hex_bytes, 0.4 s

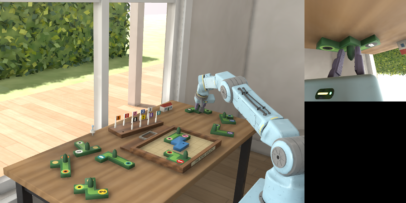R 276 596 1741, -10 87 49, -98 0 -20, 27. Base. Camera 1407, 2 31 95, 100 -5 0

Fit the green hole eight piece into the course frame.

8017F8801800800800FFF800800800
